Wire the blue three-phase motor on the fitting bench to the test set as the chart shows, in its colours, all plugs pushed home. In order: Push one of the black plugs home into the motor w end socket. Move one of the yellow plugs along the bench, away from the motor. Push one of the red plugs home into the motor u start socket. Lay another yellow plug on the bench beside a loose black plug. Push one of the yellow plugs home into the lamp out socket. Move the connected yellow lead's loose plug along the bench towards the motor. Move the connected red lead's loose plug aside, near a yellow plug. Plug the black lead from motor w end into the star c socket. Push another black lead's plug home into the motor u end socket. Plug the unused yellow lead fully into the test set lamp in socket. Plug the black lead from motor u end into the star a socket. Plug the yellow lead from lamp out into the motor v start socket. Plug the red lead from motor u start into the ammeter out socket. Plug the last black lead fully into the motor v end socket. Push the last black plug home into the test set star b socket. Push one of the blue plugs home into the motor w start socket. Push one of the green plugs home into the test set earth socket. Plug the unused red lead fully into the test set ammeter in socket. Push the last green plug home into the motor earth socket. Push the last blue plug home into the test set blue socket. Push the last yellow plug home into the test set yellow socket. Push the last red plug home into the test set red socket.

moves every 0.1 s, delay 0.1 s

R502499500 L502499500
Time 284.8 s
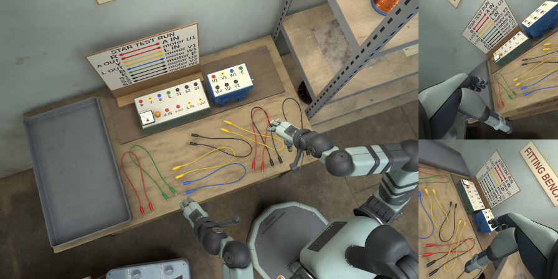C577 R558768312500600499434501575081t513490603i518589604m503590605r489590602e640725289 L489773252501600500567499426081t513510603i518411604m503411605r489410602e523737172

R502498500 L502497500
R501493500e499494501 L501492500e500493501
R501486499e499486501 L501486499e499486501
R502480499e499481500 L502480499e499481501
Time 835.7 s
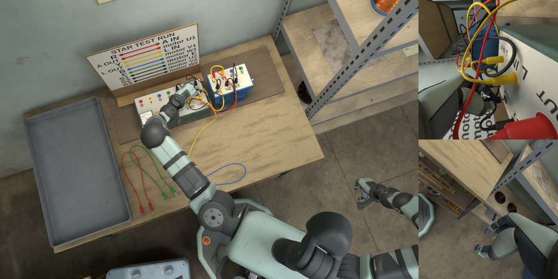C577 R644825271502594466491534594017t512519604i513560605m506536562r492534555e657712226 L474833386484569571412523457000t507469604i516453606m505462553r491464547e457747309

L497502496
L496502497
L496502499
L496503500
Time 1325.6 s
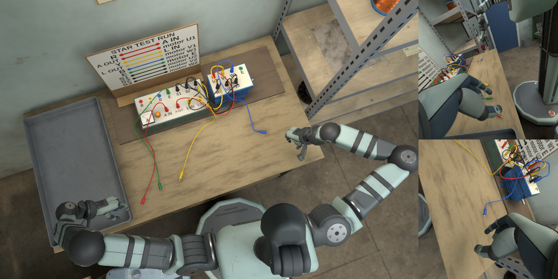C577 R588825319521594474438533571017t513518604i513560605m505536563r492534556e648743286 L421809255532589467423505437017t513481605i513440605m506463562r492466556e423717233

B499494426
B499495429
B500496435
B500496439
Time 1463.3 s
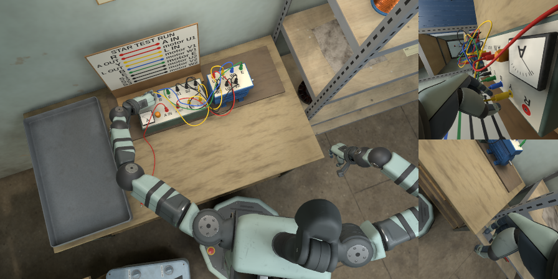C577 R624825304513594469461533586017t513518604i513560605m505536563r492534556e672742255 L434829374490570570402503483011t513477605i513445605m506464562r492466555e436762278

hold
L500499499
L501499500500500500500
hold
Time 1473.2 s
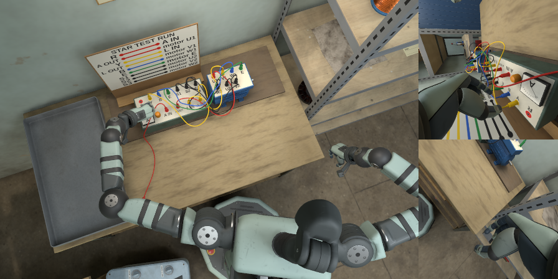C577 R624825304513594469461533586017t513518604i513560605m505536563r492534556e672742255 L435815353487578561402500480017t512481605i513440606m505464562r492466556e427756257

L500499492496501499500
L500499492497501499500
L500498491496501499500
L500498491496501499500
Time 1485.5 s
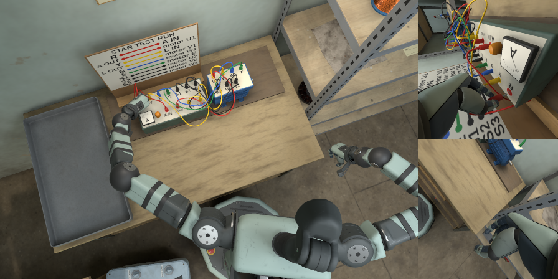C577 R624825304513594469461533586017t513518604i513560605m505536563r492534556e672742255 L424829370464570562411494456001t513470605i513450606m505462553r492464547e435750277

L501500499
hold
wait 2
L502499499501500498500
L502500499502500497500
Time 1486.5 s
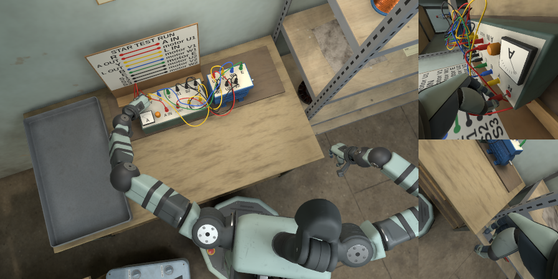C577 R624825304513594469461533586017t513518604i513560605m505536563r492534556e672742255 L425830370466569563411496455001t513470605i513450606m505462553r492464547e435752277

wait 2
L501500499
L501501499
L501502499
L501502499
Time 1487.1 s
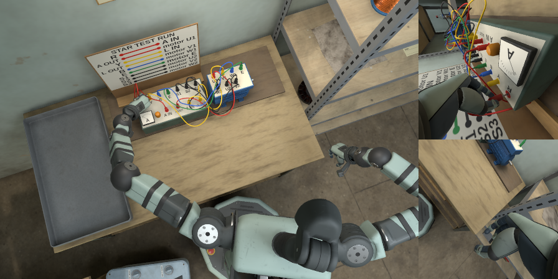C577 R624825304513594469461533586017t513518604i513560605m505536563r492534556e672742255 L425830370466569563411496456001t513470605i513450606m505462553r492464547e435752277

L500501499
L500500498
hold
hold
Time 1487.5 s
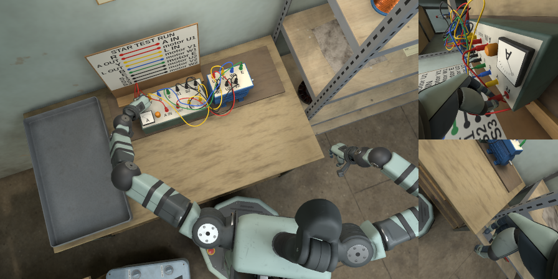C577 R624825304513594469461533586017t513518604i513560605m505536563r492534556e672742255 L425831370466569563410496456001t512470604i513450606m505462553r492464547e435753278

hold
hold
L500500497504500497500
L499501496508500495500
L499500496506500497500t502488497i502513496
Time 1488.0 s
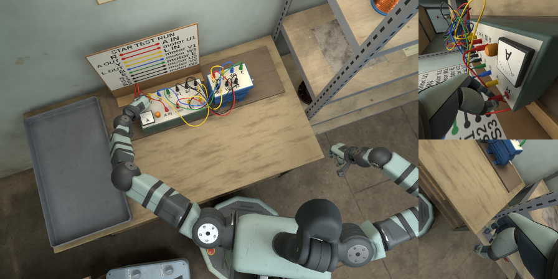C577 R624825304513594469461533586017t513518604i513560605m505536563r492534556e672742255 L425831370467569565410499455001t512470604i513450606m505462553r492464547e435754277

Lt503486496i503515495
Lt502488496i502513495
Lt502490497i502512496
hold
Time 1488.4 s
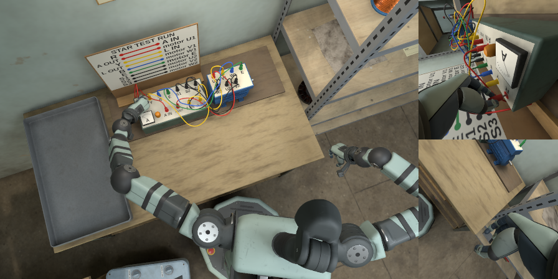C577 R624825304513594469461533586017t513518604i513560605m505536563r492534556e672742255 L424831369469566568411504456001t513470605i514450606m505462553r492464547e434756276

hold
L500500498
L499501498
L499502499t503488496i502513495
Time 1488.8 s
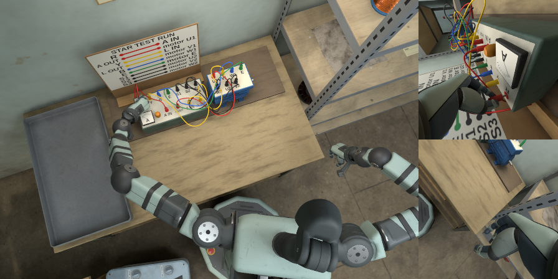C577 R624825304513594469461533586017t513518604i513560605m505536563r492534556e672742255 L424831369469566568410504456001t513470605i513450606m505462553r492464547e434756276

Lt502486495i502515494
L500502499t503484494i503517493
L501502498t503482494i503518493
L501502496t504481492i504520491
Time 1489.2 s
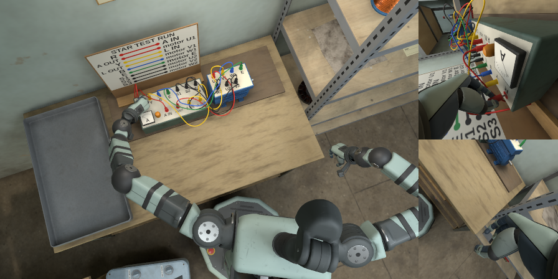C577 R625825304513594469461533586017t513518604i513560605m505536563r492534556e672742255 L424832369469566569410504456000t512470605i513451606m505462553r492464547e434757276

L500502495t504479491i503522490
L499502496
L498502497
L497502498
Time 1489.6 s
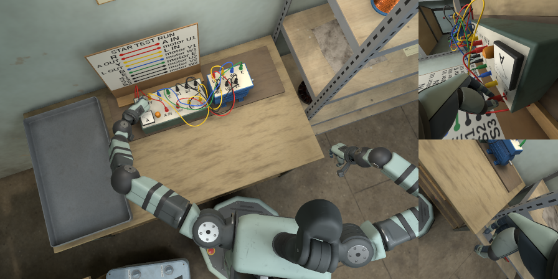C577 R624825304513594469461533586017t513518604i513560605m505536563r492534556e672742255 L424832368469566569410504456000t512469604i513451606m505462553r492464547e434757276

L497502500
L498502501
L500503500
L501502499
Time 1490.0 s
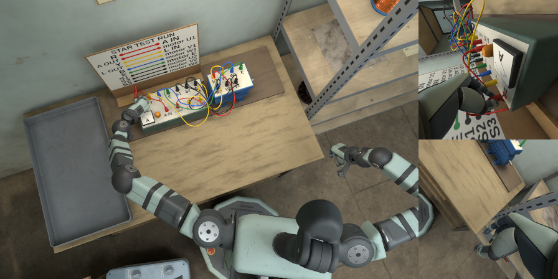C577 R625825304513594469461533586017t513518604i513560605m505536563r492534556e672742255 L424832369469565569410504456000t513469605i513451606m505462553r492464547e434757276

L501501499
L501500499
hold
hold
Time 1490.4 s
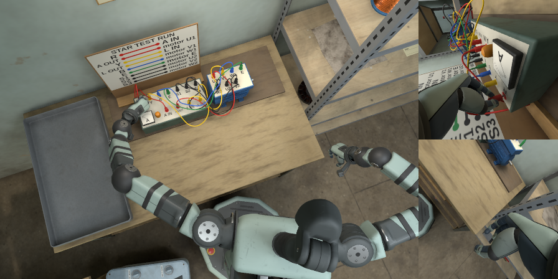C577 R624825304513594469461533586017t513518604i513560605m505536563r492534556e672742255 L424832369469566568411504456000t513469605i514451606m505462553r492464547e434757277

Lt502489496i502511496
L501498500t499500500i500501500
L500494502498502500500t500501500i500499500
L500489503496503501500
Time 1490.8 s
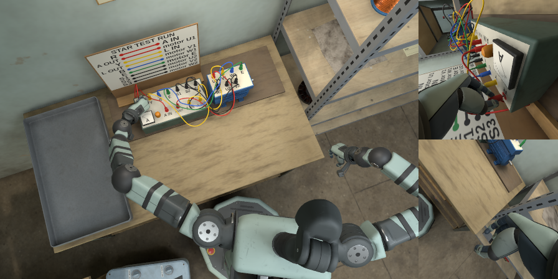C577 R624825304513594469461533586017t513518604i513560605m505536563r492534556e672742255 L424832369469566568411503455001t513470605i514450606m505462553r492464547e434757277

L500488503497501501500t500500499i500499500
L501490502499500500500t500500499
L501494500t500504499i499496499
Lt500505500i499496499m500500503r500501504
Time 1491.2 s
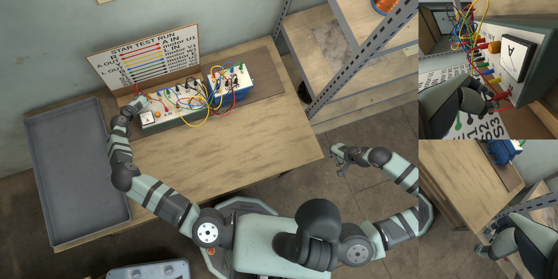C577 R624825304513594469461533586017t513518604i513560605m505536563r492534556e672742255 L424829371470569566410501457004t513471604i514448606m505462553r492464547e435754277

Lm500501504r500501505
Lt500499501i500503500m500501509r500502508
Lt500495500i500505500
Li500505500
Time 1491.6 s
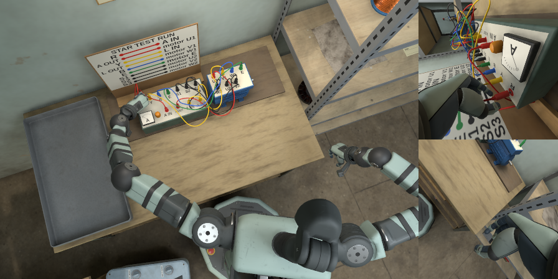C577 R624825304513594469461533586017t513518604i513560605m505536563r492534556e672742255 L424829371470569566410501457009t513476604i513445605m505464557r492466552e435754277

Lt500494500i501506500
Li501505500
Lt500496500i501506500
Lt500499499i500502499
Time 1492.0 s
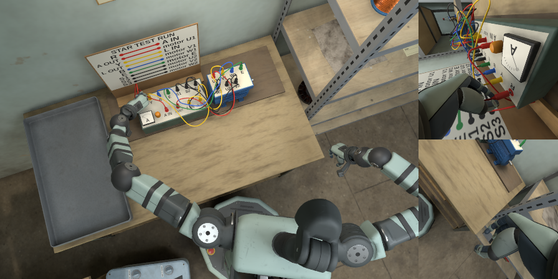C577 R624825304513594469461533586017t513518604i513560605m505536563r492534556e672742255 L424828371470569566409501457000t513469605i514452606m505463562r492466555e435754277

Lt501495498i501506498m500500499
Lt501493497i501507497m500500497r500500498
Li501506498
Lt500494498i501507497m500500497r500500497
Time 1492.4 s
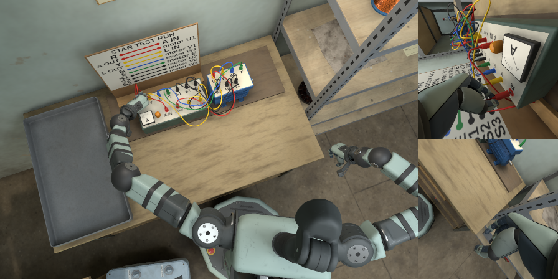C577 R624825304513594469461533586017t513518604i513560605m505536563r492534556e672742255 L424828371470569566410501457000t513468604i514454606m505463561r492466555e435754277

Lm500500497
Lr500500498
Lt500493498m500500497r500500498
Li501507498r500500498
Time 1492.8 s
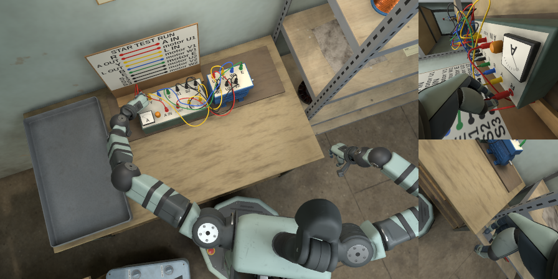C577 R624825304513594469461533586017t513518604i513560605m505536563r492534556e672742255 L424828371470569566410501457000t513468604i514454605m506463557r492466552e435754277

Lm500500497r500500498
L500499499r500499498
L499500499t501492498i502508497
L499503499m500499498r500499498
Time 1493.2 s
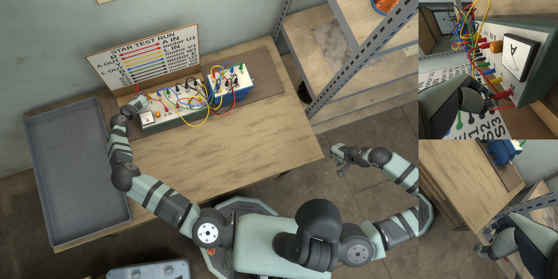C577 R624825304513594469461533586017t513518604i513560605m505536563r492534556e672742255 L424828371470569566410501457000t513468604i514454605m506463554r492466549e435754277

L499506498t501491497i502509496
L499509498t501490496i501511496r500499499
L498510498t501489496i501512495
L497510497t502488496i502514495r500499499
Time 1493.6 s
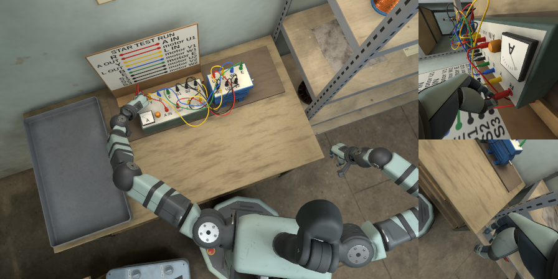C577 R625825304513594470461533586017t513518604i513560605m505536563r492534556e672742255 L424829371470568567409502458000t512467604i514454605m506462553r492465548e436756278

L497510496t503488496
L496511496
L497509495
hold
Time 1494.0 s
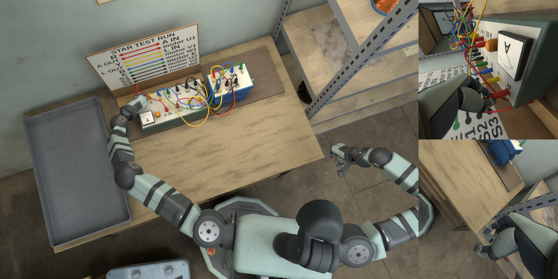C577 R625825304513594469461533586017t513518604i513560605m505536563r492534556e672742255 L423831372470568567409502458000t510462602i514457605m506462552r492464547e436757279

Lt504492497i502512495
hold
hold
Lt505491497
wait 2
L500501497
